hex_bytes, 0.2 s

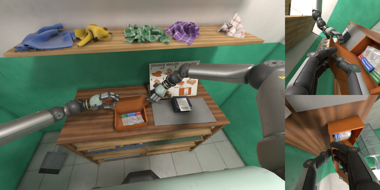R 43 558 462, -66 75 -9, 4 -9 -100, 0, tips 0 -9 145, 23 4 145, 0 7 146, -23 9 147. L -156 486 403, 94 8 32, 8 89 -45, 2, tips 0 6 144, 23 2 143, 0 -14 149, -23 -4 145. Base. Head -7 48. Camera 1509, 0 74 67, 100 0 0

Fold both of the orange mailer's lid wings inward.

800800800800800800FFF800800800800800800800800800800800800800800800800800800FA48008168028007EF8008007EC7FC800800800800800800800800
